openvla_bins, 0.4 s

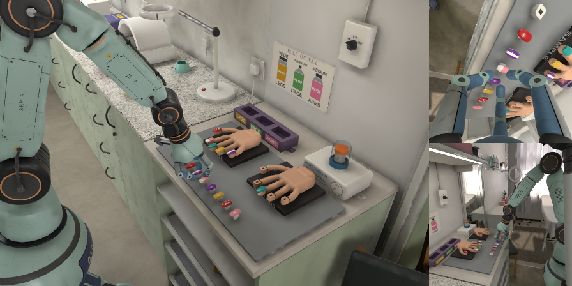R -45 83 1039, 29 67 68, 80 -56 22, 26, tips 0 -21 147, 18 11 147, -18 11 146. Base. Camera 1619, -1 -82 -58

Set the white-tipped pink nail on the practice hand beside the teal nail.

126 135 133 129 128 126 47 128 128 128 128 128 128 128 128 128 128 128 128
